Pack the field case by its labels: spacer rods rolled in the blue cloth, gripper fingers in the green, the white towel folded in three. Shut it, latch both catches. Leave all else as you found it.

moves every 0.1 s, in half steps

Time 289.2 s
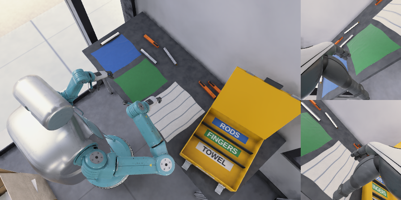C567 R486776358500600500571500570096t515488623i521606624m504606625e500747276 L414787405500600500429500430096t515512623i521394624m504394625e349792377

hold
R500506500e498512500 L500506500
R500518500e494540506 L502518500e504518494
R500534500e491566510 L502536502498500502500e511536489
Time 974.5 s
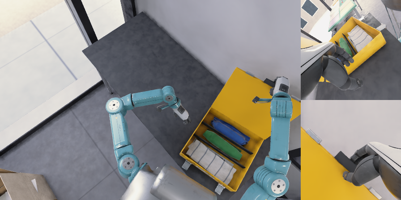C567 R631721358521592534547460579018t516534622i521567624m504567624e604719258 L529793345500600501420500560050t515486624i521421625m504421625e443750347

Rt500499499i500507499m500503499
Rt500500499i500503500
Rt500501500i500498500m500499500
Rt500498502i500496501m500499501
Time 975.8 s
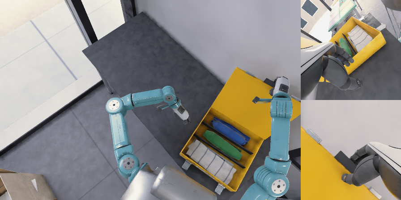C567 R631721358521591535547460578025t515528624i521568625m504568625e604719258 L529793345500600501420500560050t515486624i521421625m504421625e443750347

B497500500
B495500500
Ri500499501 B493500500
Ri501497501 B492500500
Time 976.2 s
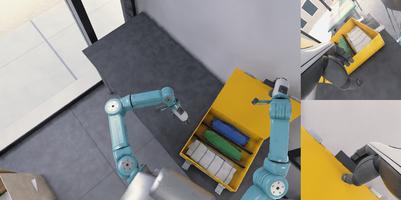C567 R630721356521591535547460578026t515528624i521569626m504568625e603719256 L528793343500600501420500560050t515486624i521421625m504421625e441750346

Ri501495501 B492500500
Ri500494500 B491500500
Ri499495499 B491500500
Ri499498498 B490500500
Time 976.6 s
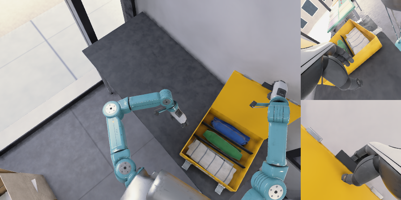C567 R627720353521591535547460578023t515528624i521564626m504568625e601719253 L525793340500600501420500560050t515486624i521421625m504421625e439750342

Ri499504499 B490500500
Ri499507499 B490500500
Ri500508499 B491500500
Ri500505500 B492501500
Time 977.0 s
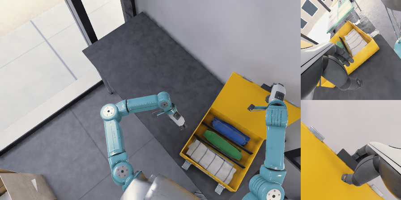C567 R624721350521592535547460578027t515528625i520572624m504568625e598719249 L523793336500600501420500560050t515486624i521421625m504421625e436750339

Ri501500501 B493501500
Ri502493501 B494500500
Ri502493501m501498500 B496500500
Ri502493501m501499500 B497500500
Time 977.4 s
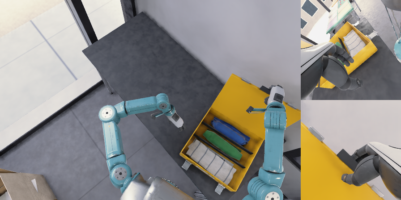C567 R623720348521591535547460578025t515528624i523568626m504567625e596719247 L521793334500600501420500560050t515486624i521421625m504421625e435750337

R500502502i500492500
Ri498492499
Ri497495498m499501500 B498500500
Ri496504499 B496500500
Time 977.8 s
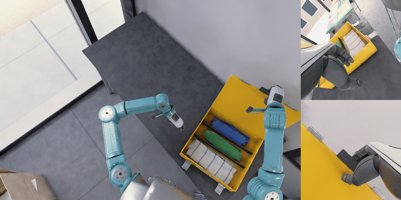C567 R623721348521592535547460578021t515528625i521561625m505567625e596719247 L521793334500600501420500560050t515486624i521421625m504421625e434750336

Ri496507499 B495500500
Ri498507499 B494500500
Ri501507499 B492500500
Ri505506500 B491500500
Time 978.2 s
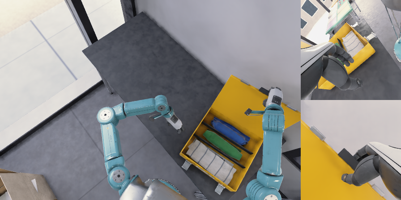C567 R621721345521592534547460579026t515528624i518570624m504568625e594719245 L519793332500600500420500560050t515486624i521421625m504421625e432750334

Ri505503502 B491500500
Ri504496502m501499500 B491500500
Ri500495501m501498500 B490500500
Ri498492500 B490500500
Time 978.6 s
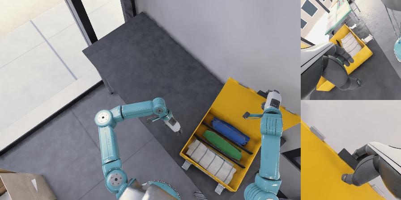C567 R618721341521592535547460578026t515528624i523570626m505567625e591719241 L516793328500600501420500560050t515486624i521421625m504421625e430750331

Ri496491498 B491500500
Ri496491498m499500500 B491500500
Ri497494498 B492500500
Ri499499499m500501500 B493500500
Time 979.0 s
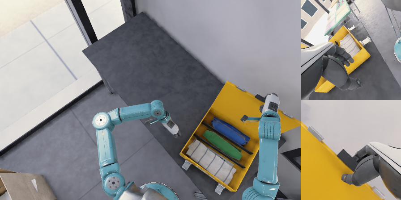C567 R616721338521591535547460578021t515528625i518561624m504567625e589719238 L514793325500600501420500560050t515486624i521421625m504421625e428750328

Ri502505500 B495500500
Ri504508500 B496500500
Ri505510501 B497500500
Ri502504501
